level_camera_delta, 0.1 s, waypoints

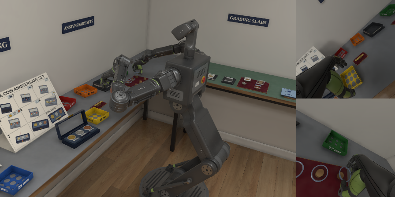R -33 902 2254, -1 100 2, -66 -2 75, 26, tips 16 19 107, 17 75 108, 7 44 64, -10 41 57, -21 41 52. L -181 742 1596, 1 100 0, 84 -1 -54, 77, tips 15 -1 125, 24 -93 125, 6 -93 125, -10 -40 66, -22 -39 60. Base. Camera 944, 3 45 89, 100 -6 0

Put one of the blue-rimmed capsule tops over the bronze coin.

R491446449499519500485t501505499i500495498m500500499r499501499l500500500 L500500500500500500499t500500500i500500501m500501500r500500500l500500500 B500500500
